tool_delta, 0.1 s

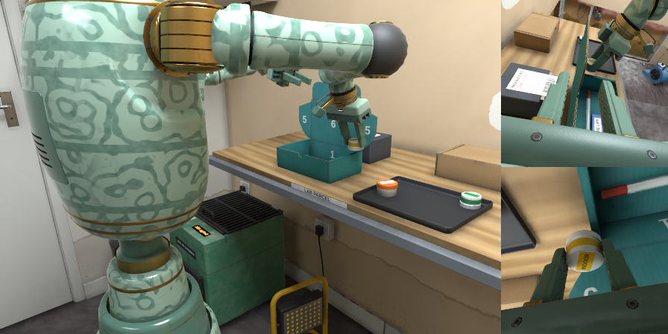R 271 271 1001, 28 94 18, -59 3 80, 39. L 162 128 1241, 55 27 -79, -82 -2 -58, 34. Base. Camera 396, -2 31 95, 100 5 0

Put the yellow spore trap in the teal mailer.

R490567500500500500497 L500500500 B500500500
